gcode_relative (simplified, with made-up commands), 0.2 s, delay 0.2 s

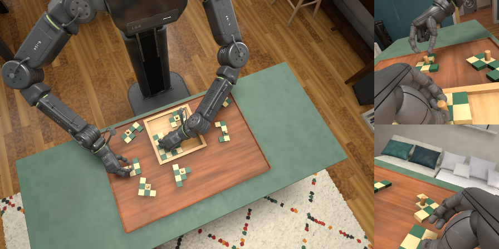R 517 -285 56, 21 45 -87, 98 -8 19, 22, tips 13 22 105, 19 57 106, 5 57 105, -8 34 55, -18 33 50. L 461 -113 39, -35 -29 -89, -40 91 -14, 8, tips 13 -28 104, 20 -49 105, 6 -48 105, -8 -34 53, -18 -33 49. Base. Camera 742 -147 1008, -30 15 -94, 39 92 3

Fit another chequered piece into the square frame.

T1 G91 G1 X-1.0 Y1.5 Z-12.9 A0.0 B0.0 C0.0 S10.8
T1 M100 (thumb) 0.1 5.9 0.0
T1 M100 (index) 0.0 -6.0 0.0
T1 M100 (middle) 0.0 -5.0 0.0
T2 G91 G1 X0.7 Y0.5 Z1.2 A0.0 B0.0 C0.0 S6.9
T2 M100 (thumb) -1.1 2.3 0.6
T2 M100 (middle) 0.1 -0.9 1.4
